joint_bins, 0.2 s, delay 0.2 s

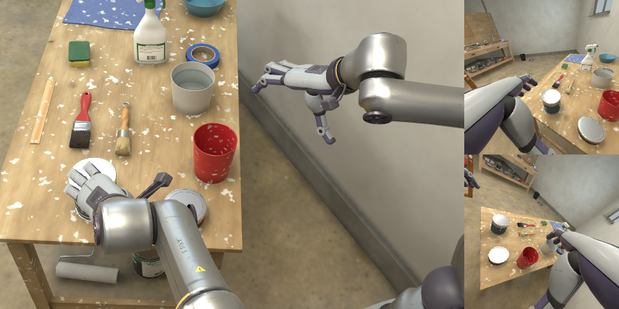R joints -39 5 103 -41 57 46, 446 -128 399, 0 0 -100, 100 9 0, 106, tips 17 -41 116, 32 145 114, 6 146 114, -21 146 111. L joints -11 4 115 -30 22 50, 511 222 313, 12 -43 -89, -97 -25 -2, 106, tips 16 36 119, 32 -142 117, 6 -143 117, -20 -140 117. Camera 27 470 1108, 44 -47 -76, -63 -77 11

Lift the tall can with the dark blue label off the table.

128 128 128 128 128 128 255 128 128 128 128 128 128 128 128 128 128 128 128 142 141 138 148 90 126 255 128 127 129 128 129 129 128 129 128 128 129 129
